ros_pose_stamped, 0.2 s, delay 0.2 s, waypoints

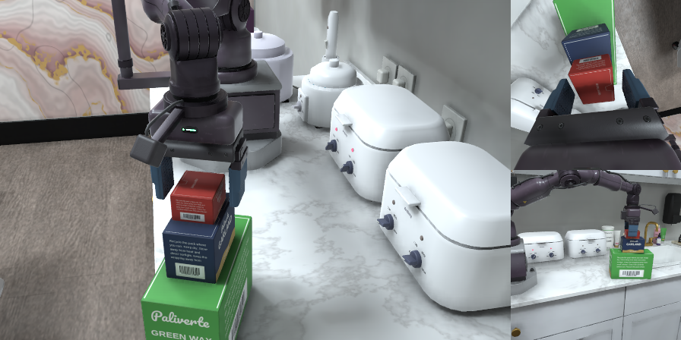R 531 -104 217, 0 0 -100, -37 -93 0, 78. Camera 1072 -139 535, -86 16 -48, 18 98 0
pose: {position: {x: 0.5312, y: -0.1043, z: 0.2168}, orientation: {x: -0.982, y: 0.187, z: -0.002, w: 0.001}}
gripper: {position: 0.0784}

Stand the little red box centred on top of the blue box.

pose: {position: {x: 0.5034, y: -0.0995, z: 0.2806}, orientation: {x: -0.982, y: 0.187, z: -0.002, w: -0.001}}
